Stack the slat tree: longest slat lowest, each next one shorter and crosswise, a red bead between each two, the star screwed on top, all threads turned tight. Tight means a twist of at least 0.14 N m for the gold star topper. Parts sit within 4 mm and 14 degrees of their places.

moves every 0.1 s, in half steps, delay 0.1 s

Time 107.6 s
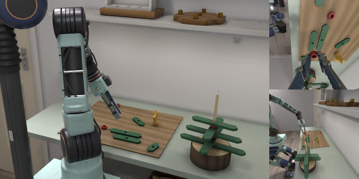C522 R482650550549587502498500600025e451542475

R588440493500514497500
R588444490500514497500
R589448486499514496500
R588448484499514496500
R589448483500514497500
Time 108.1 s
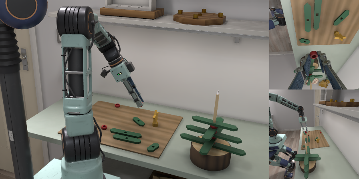C522 R506634547550587495511500599025e456541470

R589450480500514497500
R588450476500512497500
R589450474500512497500
R590450472500514497500
R588452470499514499500
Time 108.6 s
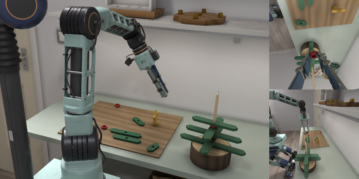C522 R533618539549586488525500597025e460541471

R585454467499514499500
R588454465499514496500
R588456462499512496500
R587456457500510497500
R587460455500508497500
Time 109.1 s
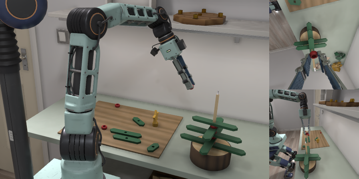C522 R554607530548586481535500594025e463543476

R584466455
R577476456500502497500
R563490461
R539504474
R520514486
